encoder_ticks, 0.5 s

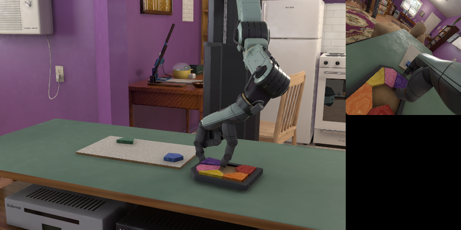R joints 1 39 41 -39 -95 113, 661 -153 35, -2 -9 -100, -37 -92 9, 25, tips 20 26 149, 19 86 150, 8 54 76, -14 52 67. Torso joints 748. Base. Camera 1691 -251 389, -98 -1 -22, -1 100 0
2060,2489,2514,1599,964,3332,25,20,26,149,19,86,150,8,54,76,-14,52,67,748,0,0,2048

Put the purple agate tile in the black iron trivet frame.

2060,2488,2518,1600,963,3331,26,20,25,149,19,87,150,8,54,77,-14,52,67,748,0,0,2048
